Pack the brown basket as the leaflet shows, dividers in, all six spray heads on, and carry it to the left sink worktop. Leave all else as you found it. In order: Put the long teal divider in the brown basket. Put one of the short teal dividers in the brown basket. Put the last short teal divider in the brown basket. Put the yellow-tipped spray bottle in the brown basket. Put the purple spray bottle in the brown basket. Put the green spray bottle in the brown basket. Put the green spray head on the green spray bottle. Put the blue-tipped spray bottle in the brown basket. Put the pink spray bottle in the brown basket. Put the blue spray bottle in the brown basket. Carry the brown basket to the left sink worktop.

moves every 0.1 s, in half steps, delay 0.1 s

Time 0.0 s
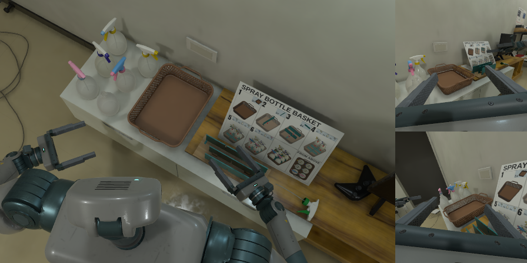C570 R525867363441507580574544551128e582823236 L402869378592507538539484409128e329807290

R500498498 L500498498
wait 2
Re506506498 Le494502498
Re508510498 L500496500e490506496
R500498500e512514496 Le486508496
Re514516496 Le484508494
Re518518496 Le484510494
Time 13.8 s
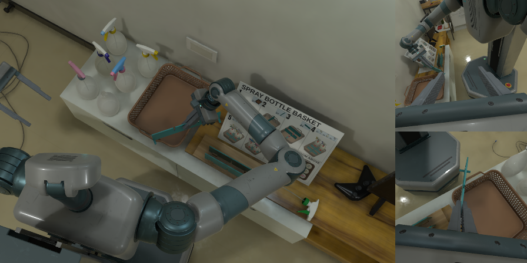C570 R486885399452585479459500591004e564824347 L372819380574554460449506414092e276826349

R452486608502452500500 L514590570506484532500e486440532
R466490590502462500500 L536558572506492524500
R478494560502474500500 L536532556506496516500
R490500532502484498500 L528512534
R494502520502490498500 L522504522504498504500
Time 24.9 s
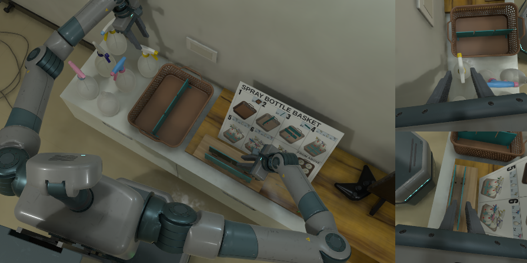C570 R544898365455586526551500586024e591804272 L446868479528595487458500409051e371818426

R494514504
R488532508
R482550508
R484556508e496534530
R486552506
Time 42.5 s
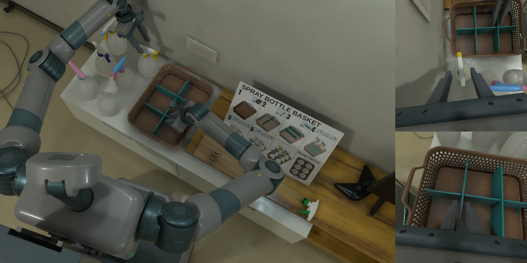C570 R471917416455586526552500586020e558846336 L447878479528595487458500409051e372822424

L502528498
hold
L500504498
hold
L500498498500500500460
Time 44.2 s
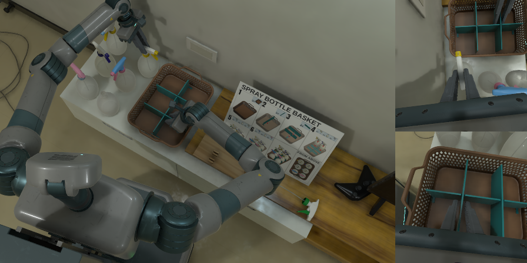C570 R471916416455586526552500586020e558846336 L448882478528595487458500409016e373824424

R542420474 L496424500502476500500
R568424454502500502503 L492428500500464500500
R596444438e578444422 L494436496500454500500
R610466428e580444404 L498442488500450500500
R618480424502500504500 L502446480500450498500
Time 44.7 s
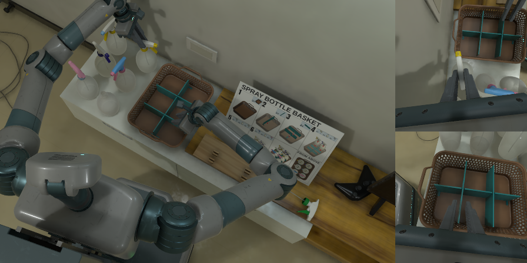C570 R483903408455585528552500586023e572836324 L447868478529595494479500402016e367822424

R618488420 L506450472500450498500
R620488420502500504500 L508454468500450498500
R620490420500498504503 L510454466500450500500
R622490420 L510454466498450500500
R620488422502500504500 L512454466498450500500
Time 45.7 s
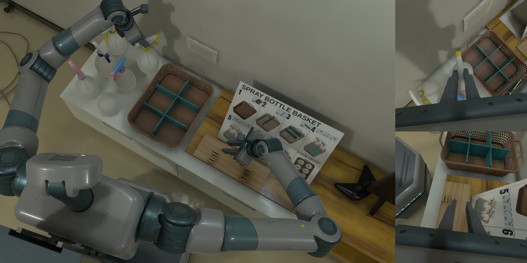C570 R534899376451582530552500586026e590810278 L452849467526595516550500414016e365821424

R620488420502498504504 L520454482500450498500e514440520
R620488422 L524456486500450498500e516426522
R620488422502498502505 L526456488500450498500e526434518
R620488422502500502500 L526454492500450500500e534430516
R620488422502500502500 L528456494500450500500e540428514
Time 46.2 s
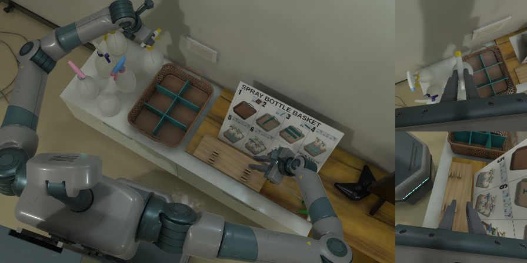C570 R560897360449580530551500586031e590798265 L457841464519595524578500437016e369807428

R620488420502500502500 L530460496500450500500e546428512
R620488422502500502503 L530464498500450500500e546432508
R620488420502500502500 L528470500500450498500e548440504
R620488422502500504500 L528476500500450498500e548440502
R620492422 L526486500500450500500e552444500
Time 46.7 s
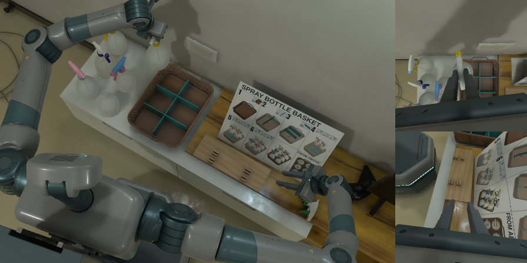C570 R586895344447579532551500586034e590792260 L464833464509595529595500469016e378793430

R616502422e502524512 L524494498502450500500e550448500
R606528430502500502500e504546530 L520500498502450500500e552464498
R590554440502500502503e502566546 L518504496502450500500e550466494
R562572458502500502500 L516514496500450500500e550474492
R536572472 L514522494500450500500e550486492
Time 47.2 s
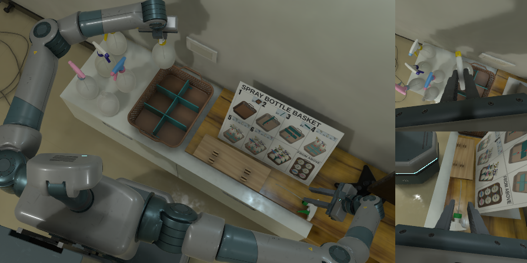C570 R609899330445577533551500586037e590801265 L469833463498595531600501505016e388785430

R514548486 L512528494500450498500e548496492
R504524494e498526516 L508534492500452498500e544494490
L506544492502452500500e544500490
L506548490502450500500
L504552490500450500500
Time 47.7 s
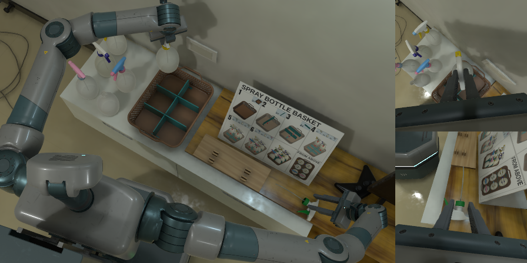C570 R612908327445576533551500586037e589807268 L471841462487595528592500540016e397784428

R498498500 L504556490500450500500
L504556490500450500500
L504556488502450500500
L504556488502450500500
L504554488502452500500
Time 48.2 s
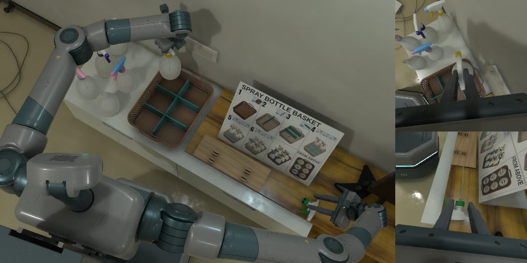C570 R612908328445577533551500586037e589807268 L473853460478595522571500571016e406791425

L502546490500460500500
L502534492500470498500
L500520494500482498500
hold
hold
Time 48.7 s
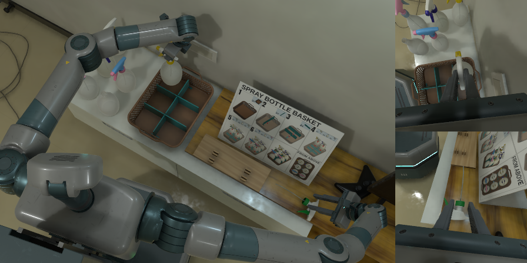C570 R612908328445577533551500586037e589807268 L473861459473595516552500586016e410796423

hold
L500516498
L500538498
L498558498
L498568500
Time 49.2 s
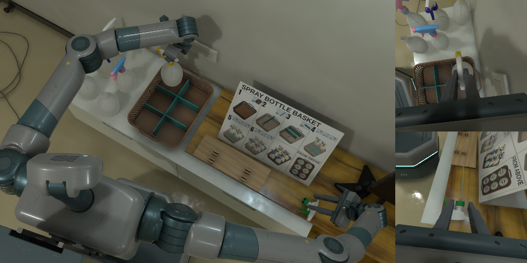C570 R612908327445577533551500586037e589807268 L474865459473595516551500586016e410799423

L498570500
L498568498
L498556498
L498540500
L498524500
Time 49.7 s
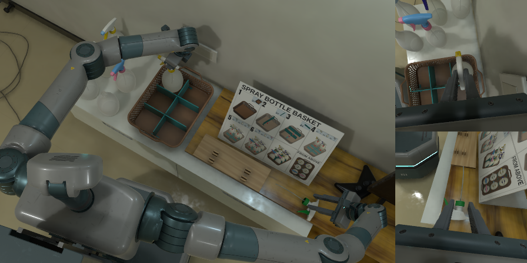C570 R612908328445577533551500586037e589807268 L474879459473595516551500586016e411806421

L498510500500500500530
hold
L498500498
hold
hold
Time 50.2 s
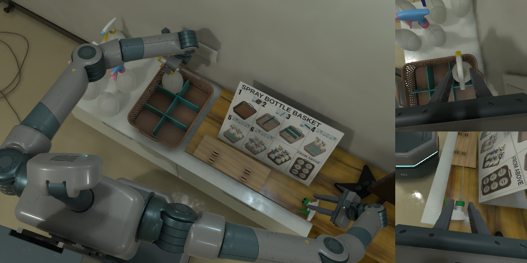C570 R612908327445577533551500586037e589807268 L474881459473595516551500586046e411807421

hold
L502472498
L500446496
L482420500502502502500
L454416508504504504500
L418436518508508508500
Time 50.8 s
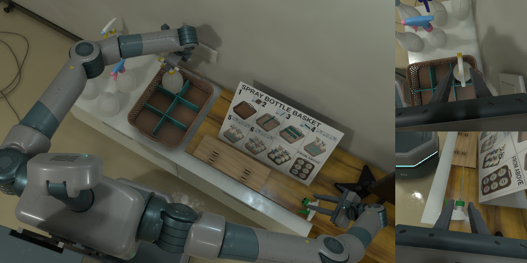C570 R612908328445577533551500586037e589807268 L471871459472595517552500585046e408801423

L390460526508510510500
L374480530508512512500e400466532
L368488534508512514503e394462526
L368488534510512514500
L366490532508512514500
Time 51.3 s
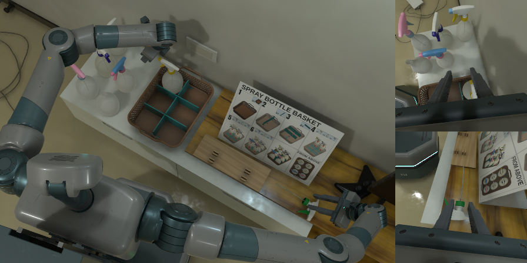C570 R612908328445577533551500586037e589807269 L447866465467591526559499580049e387794429

L366490532508510512500
L368490534508510512500
L368488534510512512500
L370488534510512514500
L372494532510512514500
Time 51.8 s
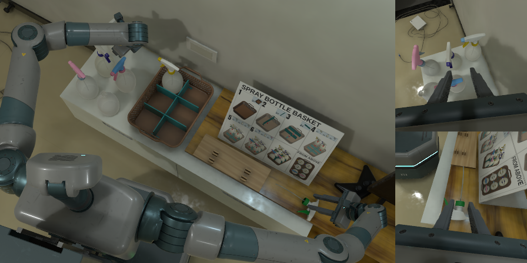C570 R612908328445577533551500586037e589807269 L420864472462585535566499575049e363791430

L382504532508512514500e414492490
L410520526508510512500e436500490
L442532520506508508500e466510494
L472528512
L486516506502502502500
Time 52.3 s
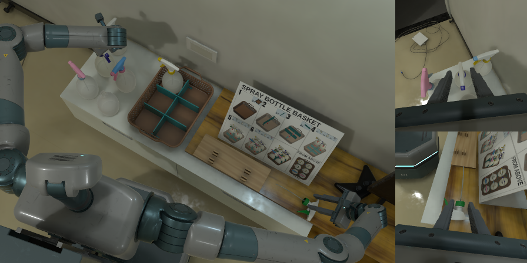C570 R612908327445577533551500586037e589807269 L402868477458580542571500570049e351792428

hold
hold
hold
L496518500
L494534502
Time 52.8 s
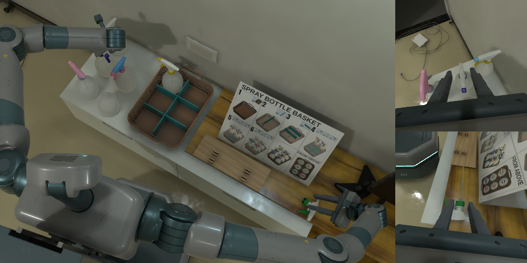C570 R612908328445577533551500586037e589807269 L402869478458580543572500570049e350792428

L490552506
L490554508
L490550508
L490540506
L492526506
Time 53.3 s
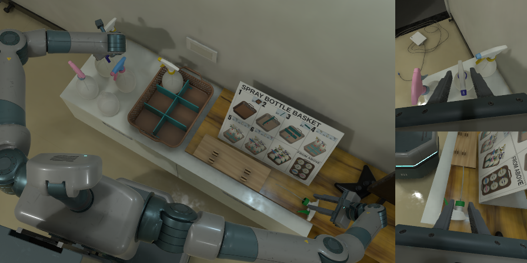C570 R612908328445577533551500586037e589807269 L400879479458580543571500570049e351798428

hold
hold
hold
L498500498500500500460
L498500498500500500460
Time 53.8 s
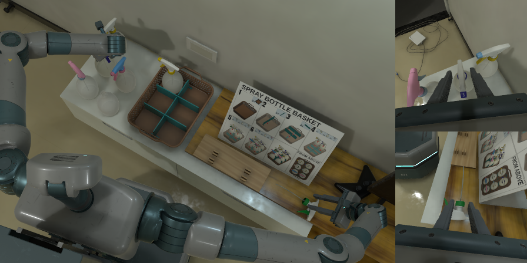C570 R612908327445577533551500586037e589807269 L400881480458580543572500570041e351799428

L498498498500500500460
L500498500
hold
hold
hold
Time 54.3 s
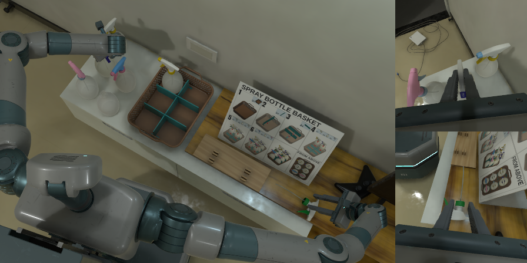C570 R612908328445577533551500586037e589807269 L400881479458580543572501570016e351799428

hold
L498468498502502500500
L498436496502508500500
L498402492500522500500e464440498
L500388486500536500500e444428492
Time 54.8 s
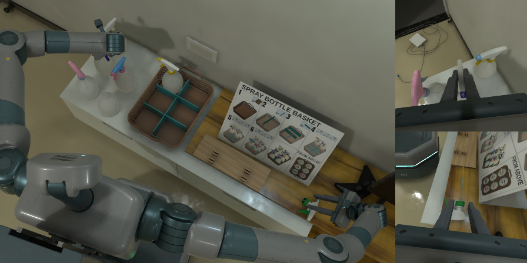C570 R612908328445577533551500586037e589807269 L400873479460580545575500566016e348795428

L498380484500544500500e432422488
L498380482500548500500e428426480
L498380482500550500500e424430474
L500382480500550500500e426432470
L504386476500550500500
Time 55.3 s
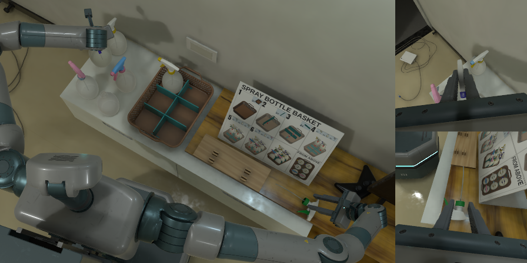C570 R612908327445577533551500586037e589807269 L400849476477580556593500537016e333779423

L510392472500550500500
L518402466500550500500
L526414460500550500500
L536428454500550500500
L546440446500550500500
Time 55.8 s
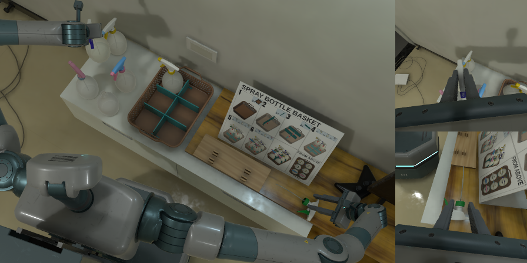C570 R612908327445577533551500586037e589807268 L404829469499580560600500502016e321770417

L558456438500550500500e488476490
L566468430500550500500e496482496
L576480426500550500500e506484502
L584490422500550500500e518494510
L592496424500552498500e528492512
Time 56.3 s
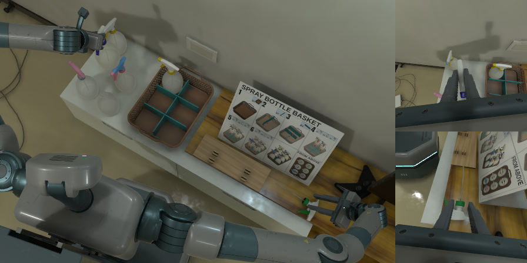C570 R612908327445577533551500586037e589807269 L419823455519580557594501466016e320766416

L596498426500552498500
L598500434500552498500
L600500442498550500500
L602500452498550500500
L604500460500550500500e558498524
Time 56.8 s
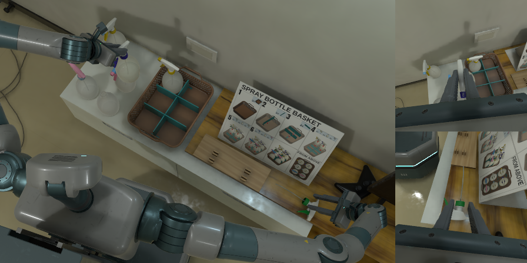C570 R612908328445577533551500586037e589807269 L440823442538581545576501435016e329766420

L606500468500550498500e560498522
L608500476500552498500
L612498484500552498500
L614498492500550498500
L614500500500550498500
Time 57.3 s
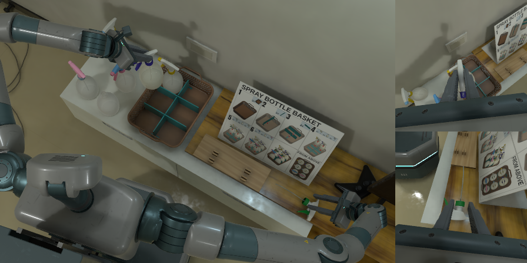C570 R612908328445577533551500586037e589807268 L463824437552581528547500412016e343766425

L612502506502550498500e586516522
L608508510502550498500e590522520
L600516512502550498500e590532518
L590530512500550498500e586548516
L578542512500550498500e578554512
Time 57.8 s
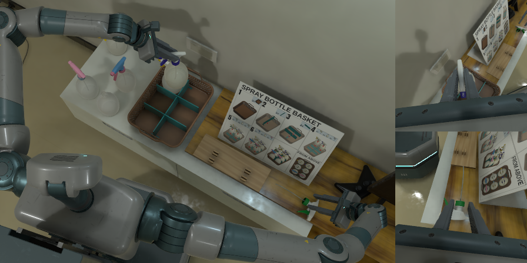C570 R612908328445577533551500586037e589807269 L486827439558581507512500401016e361772429

L566556510500550498500e578570510
L556566508502550498500e576574506
L542580508502550498500
L532592508502550498500
L522602508500550498500
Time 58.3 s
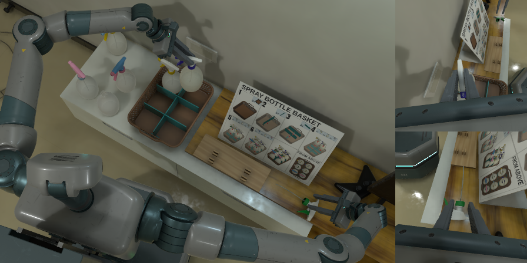C570 R612908328445577533551500586037e589807269 L497842442557581485475500403016e376787431

L516604506500548498500
L510592504500540498500
L508570502502532500500
L504540500
L500518500
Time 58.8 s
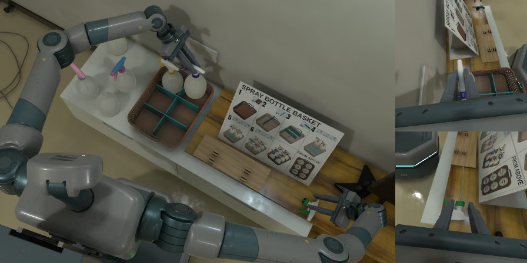C570 R612908328445577533551500586037e589807268 L500860443551580470450500413016e387801429

hold
hold
hold
hold
hold
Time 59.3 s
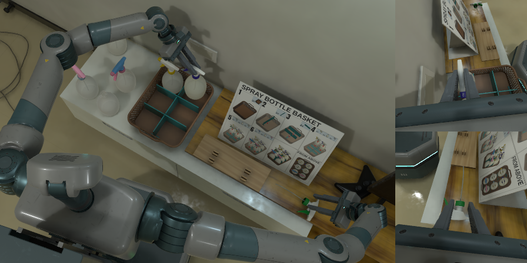C570 R612908327445577533551500586037e589807268 L500861443551581470449500414016e388801428

hold
L498496500
hold
hold
L498516498500502498500
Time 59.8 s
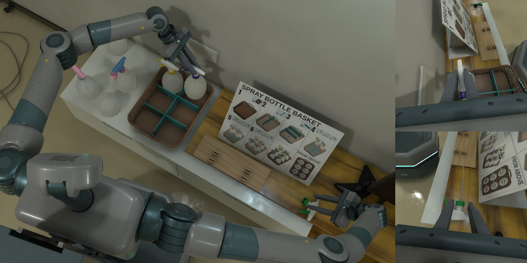C570 R612908328445577533551500586037e589807268 L500861443551581470449500414016e388801428

L498536498
L498558498
L498568498
L496570498
L498568498500500500500
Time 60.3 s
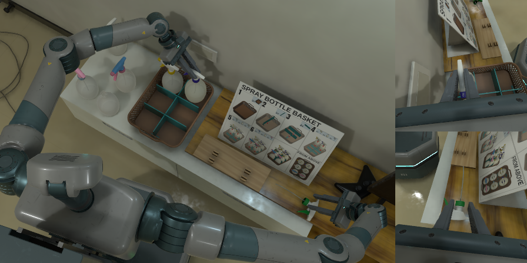C570 R612908328445577533551500586037e589807268 L500872443551580469448500414016e389808427

L498554498
L498540500
L498522500
L498510500500500500531
hold
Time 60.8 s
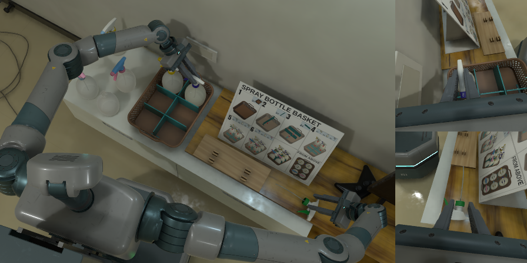C570 R612908328445577533551500586037e589807268 L500881443551580469448500414030e390813426

hold
hold
hold
hold
L492470504
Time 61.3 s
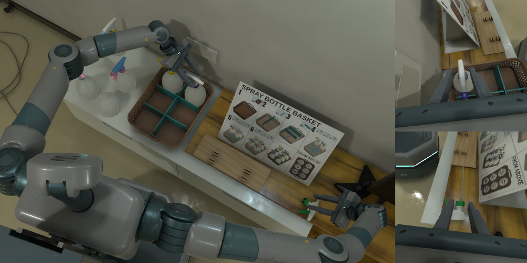C570 R612908327445577533551500586037e589807268 L500881443551580469448500414047e391813425

L482442506500498500506
L458418504500492496500
L430416498498486492509
L402430490498478486500e344474514
L386446482496470482510e318488500
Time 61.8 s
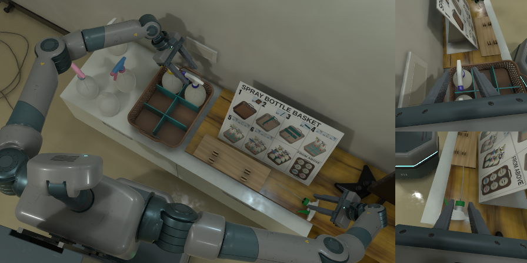C570 R612908328445576533551500586037e589807269 L490868443556578473455501411062e374807429

L376460474494466478500e310494485
L372466470494466478510e306500467
L370466472494466478500
L370466472494466478509
L370466474494466478500
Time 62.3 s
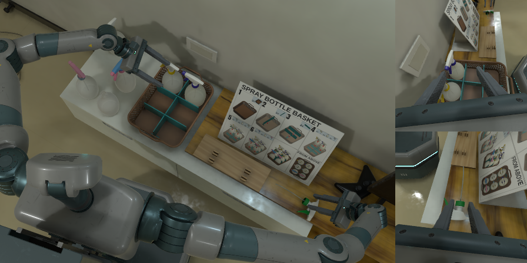C570 R612908327445576533551500586037e589807269 L464860438572568488479504402091e335805422

L368470472494464478509
L368476472494464478500
L368488470496462480507
L370504468496460482500
L374518466498460484503
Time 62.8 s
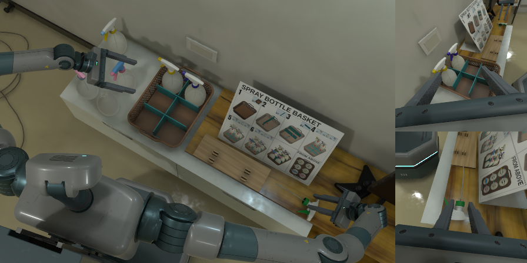C570 R612908327445576533551500586037e589807269 L437856433582557508507503400107e302804402

L390532466498462486500
L406540468498466490500
L420544470498470492500
L432546474500474496500e454516432
L442548478500476496500e468518444
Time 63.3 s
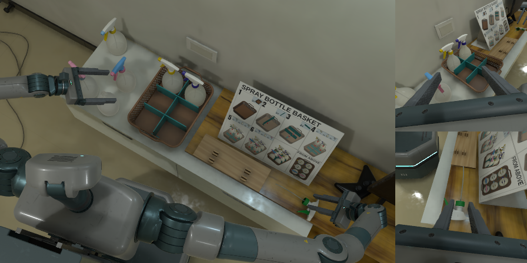C570 R612908327445577533551500586037e589807269 L417865426581551527532501405110e285807382

L448550480500478498503e474524448
L456548480500480498500e476530448
L462540484500484498500e482536450
L470532488500486500500e486540452
L476530490500488500500e488546452
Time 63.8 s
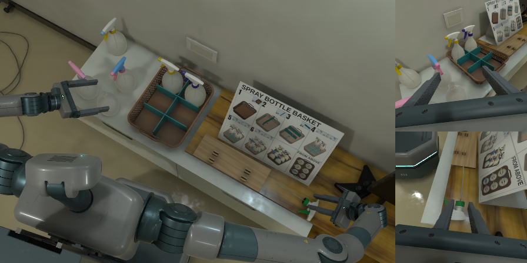C570 R612908327445577533551500586037e589807269 L409874423578550538544500410113e280812371

L478528490500488500500e490550448
L478530490502490500500e492552444
L476528490500490500500e494550442
L476530490500488500500e494552438
L472538488500484500500e498566422
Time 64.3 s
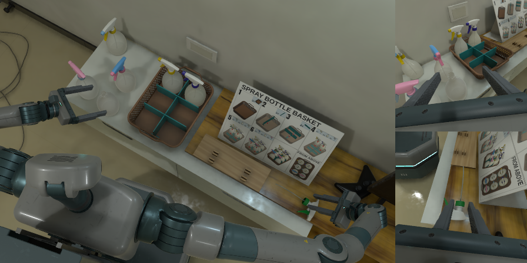C570 R612908327445577533551500586037e589807269 L404880421574550544551500414113e278822360

L466548486502482500500e504580402
L460558484502478500500e510590384
L460566488500476500500e524602372
L470582502500470500500e552630362
L480594514500466500500e586652354
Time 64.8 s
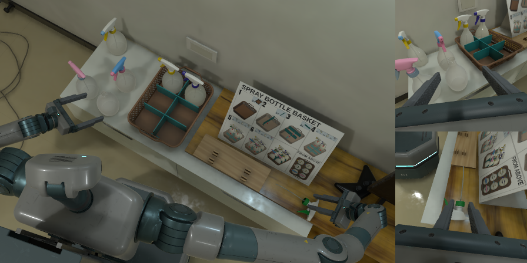C570 R612908327445577533551500586037e589807269 L397892418567550555563500423113e282841337

L496590522500466500500e606648374
L506574524500472500500e606624404
L510546520500482500500e578580442
Le544544472
hold
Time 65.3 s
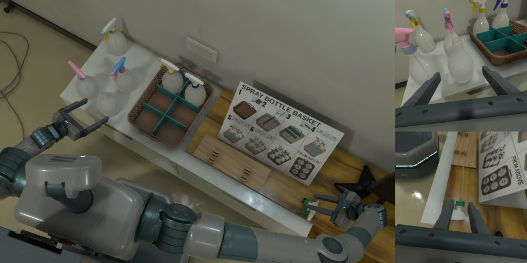C570 R612908328445577533551500586037e589807269 L398906422557550565576500435113e299864319

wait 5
L500500498
hold
hold
hold
L514514516e528524502
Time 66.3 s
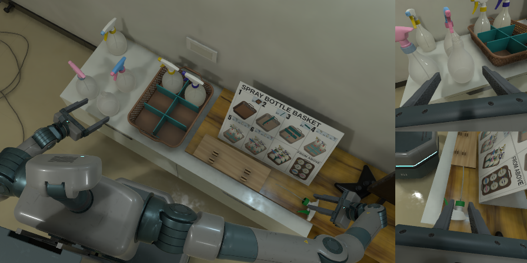C570 R612908327445577533551500586037e589807269 L398907422556550566576500435113e300864319

L528526532e556546506
L540536548e580562510
L544538550e588564512
L542534546e584556512
L536530540e574548510
